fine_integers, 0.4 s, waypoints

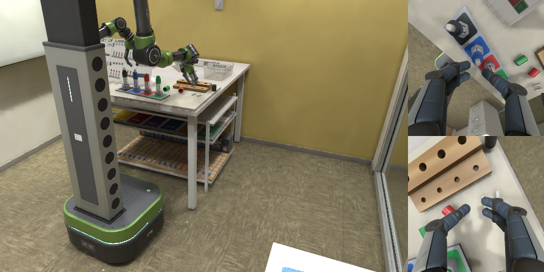R 538 -213 842, 37 -6 -93, -31 -95 -7, 20, tips 0 -19 145, 12 18 147, -12 18 147. L 399 105 947, 0 0 -100, 73 -68 0, 20, tips 0 19 145, 12 -18 147, -12 -18 147. Base. Camera -1124 -1146 1437, 80 40 -45, 46 -89 2
53838,-21325,84184,-30384,5051,-5899,2012,0,-1906,14536,1151,1804,14679,-1152,1829,14702,39861,10460,94733,-28799,-12494,47,1998,0,1917,14535,1152,-1809,14674,-1152,-1773,14675,0,0,0

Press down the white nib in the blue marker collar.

54136,-27063,81826,-31081,4575,-27,2027,0,-1901,14592,1151,1872,14644,-1151,1838,14731,39861,10427,94738,-28795,-12492,41,2018,0,1970,14562,1152,-1823,14682,-1152,-1789,14683,0,6,2
